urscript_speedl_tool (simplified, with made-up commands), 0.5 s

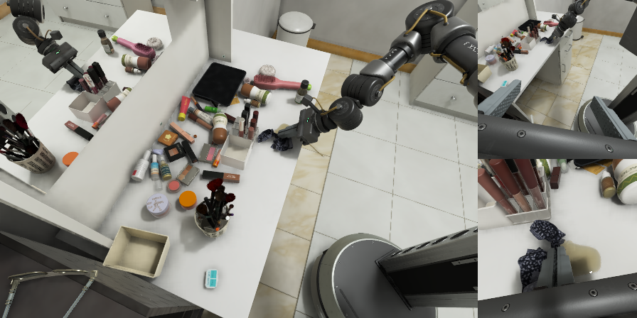R 164 644 489, -71 69 18, 24 -1 97, 3. L 277 353 -175, -8 53 85, 97 25 -6, 110. Camera 663, 2 86 52, 100 -3 0

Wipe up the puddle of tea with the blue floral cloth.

right: speedl(in_tool([0.009, 0.077, 0.019, 0.00, 0.00, 0.00]), a=5)
right: rq_move(255)
left: speedl(in_tool([0.000, 0.000, 0.000, 0.00, 0.00, 0.00]), a=5)
left: rq_move(0)
